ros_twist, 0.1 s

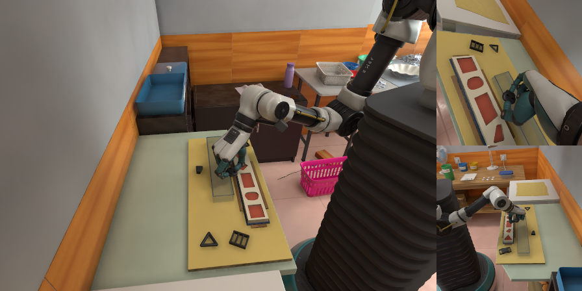R 469 -235 900, 0 -1 -100, 97 25 0, 13, tips 18 27 107, 18 65 107, 6 45 63, -10 43 56, -22 42 51. Base. Camera 714 219 1371, -34 -74 -58, -90 43 -2

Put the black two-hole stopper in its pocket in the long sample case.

twist: {linear: {x: -0.024, y: 0.093, z: -0.006}, angular: {x: 0.00, y: 0.02, z: 1.16}}
gripper: {position: 0.000}
thumb: {thumb_x: 0.000, thumb_y: 0.000, thumb_z: 0.000}
index: {index_x: 0.000, index_y: 0.000, index_z: 0.000}
middle: {middle_x: 0.000, middle_y: 0.000, middle_z: 0.000}
ring: {ring_x: 0.000, ring_y: 0.000, ring_z: 0.000}
little: {little_x: 0.000, little_y: 0.000, little_z: 0.000}
cmd_vel: {linear: {x: 0.000, y: 0.000}, angular: {z: 0.00}}
